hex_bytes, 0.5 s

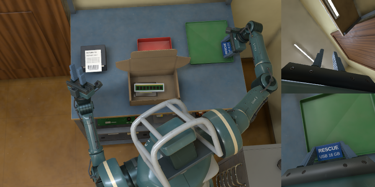R 441 1587 798, -42 90 -4, -9 0 100, 75. L -237 1236 533, -7 -88 46, -80 32 50, 30. Base. Camera 2466, 1 94 33, 100 -1 0

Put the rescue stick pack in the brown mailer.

9087FA6BC8177FC7ED5F186780B7E39087CF8E6BAE800800800
